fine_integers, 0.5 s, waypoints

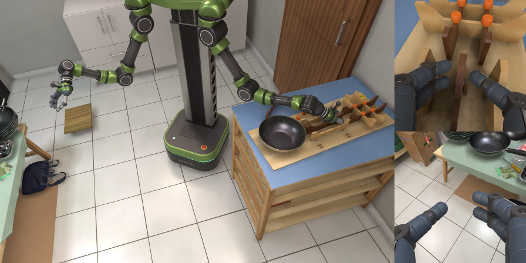R 645 -524 173, 79 -20 -57, -25 -97 0, 32, tips 0 -25 146, 12 24 147, -12 24 147. L 99 940 67, -67 48 -57, 63 77 -8, 24, tips 0 21 145, 12 -20 147, -12 -20 146. Base. Camera 1304 740 1206, -57 -32 -76, -40 91 -8
64460,-52416,17299,26689,-3338,13885,3183,0,-2520,14568,1151,2366,14673,-1152,2380,14687,9857,94038,6711,-7739,-20492,-3038,2367,0,2074,14539,1152,-1971,14669,-1151,-2036,14640,0,0,0

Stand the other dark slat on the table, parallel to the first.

64463,-52398,17306,26701,-3346,13876,3210,0,-2473,14621,1151,2412,14695,-1151,2412,14695,9890,94048,6139,-7746,-20486,-3056,1499,0,1574,14539,1151,-1471,14669,-1152,-1636,14640,-2,-7,-1
